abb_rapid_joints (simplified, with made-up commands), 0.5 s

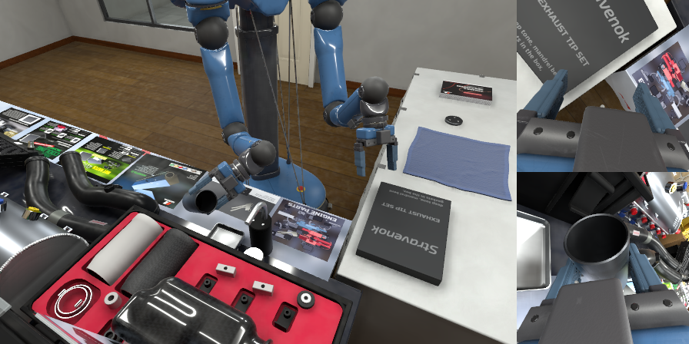R joints -5 18 101 -67 -94 2, 565 -377 124, 20 -91 -37, -42 -42 80, 65. L joints -8 30 108 0 -109 10, 636 133 150, 49 -7 -87, 1 -100 9, 94. Torso joints 481. Camera 1206 -359 757, -73 18 -66, 28 96 -6
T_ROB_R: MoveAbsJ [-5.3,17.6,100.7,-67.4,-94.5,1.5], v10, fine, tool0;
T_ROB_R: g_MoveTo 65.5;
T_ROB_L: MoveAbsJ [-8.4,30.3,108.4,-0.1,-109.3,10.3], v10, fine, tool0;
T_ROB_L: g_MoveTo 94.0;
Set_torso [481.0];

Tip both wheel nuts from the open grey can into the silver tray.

T_ROB_R: MoveAbsJ [-5.3,15.3,98.0,-69.9,-89.3,-8.7], v40, fine, tool0;
T_ROB_R: g_MoveTo 55.5;
T_ROB_L: MoveAbsJ [-8.4,30.3,108.5,0.0,-109.3,10.3], v10, fine, tool0;
